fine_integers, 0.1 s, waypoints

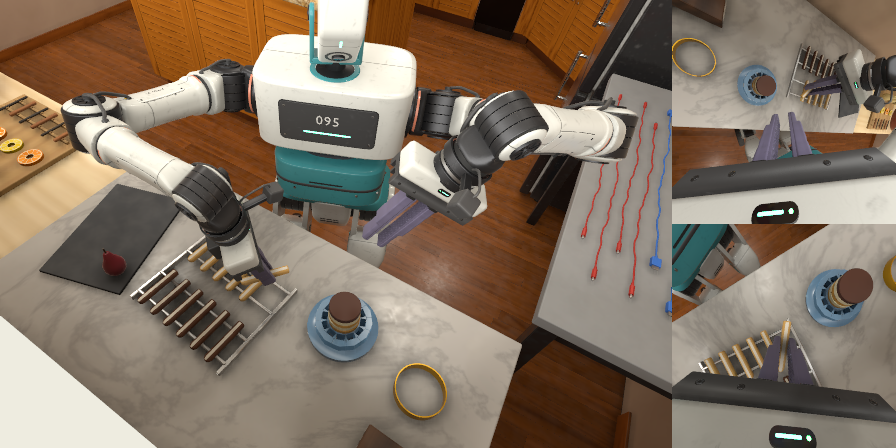R 434 -63 976, -16 21 -97, 88 47 -4, 14. L 417 126 1125, 0 -47 -88, 0 -88 47, 17. Base. Camera 812 98 1618, -63 -6 -77, -15 99 5
43360,-6339,97553,-14940,-24795,-1406,1364,41723,12648,112483,26500,-8,15,1744,0,0,0

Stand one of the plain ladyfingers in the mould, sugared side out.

43107,-6473,98635,-21039,-18532,-1576,958,41668,9356,112474,26474,-27,37,1744,51,-11,-4
